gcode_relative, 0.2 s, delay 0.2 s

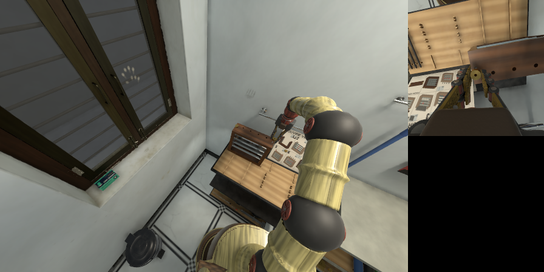R 727 -134 335, -1 0 -100, 47 88 0, 22. Base. Camera 57 207 1058, 62 14 -77, 22 -97 0

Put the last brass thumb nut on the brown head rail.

G91 G1 X-0.7 Y0.0 Z-0.5 A0.0 B0.0 C0.0 S17.8
